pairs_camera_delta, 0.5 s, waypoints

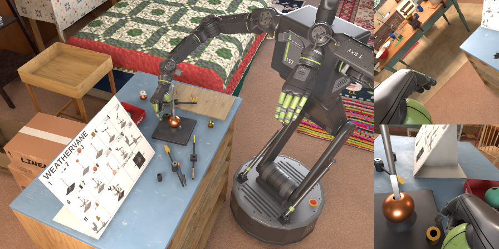R -94 -44 1534, 32 89 33, -75 46 -49, 34, tips 15 12 124, 15 79 125, 6 44 74, -10 40 66, -22 39 59. L 304 -54 1023, 1 72 69, 59 -56 58, 96, tips 15 12 123, 21 -106 124, 4 -106 125, -13 -107 122, -28 -104 102. Base. Camera 1059, -1 -72 -69

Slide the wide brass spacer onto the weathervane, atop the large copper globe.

R: position x=+0 y=+1 z=+0 rotation rx=+0.1 ry=+0.0 rz=+0.1 grip=-11 thumb thumb_x=+1 thumb_y=+7 thumb_z=+0 index index_x=+0 index_y=-10 index_z=+0 middle middle_x=+0 middle_y=-1 middle_z=-1 ring ring_x=+0 ring_y=+0 ring_z=-1 little little_x=+0 little_y=+0 little_z=+0 | L: position x=+0 y=+0 z=+0 | base forward=+0 left=+0 turn_left=+0.0
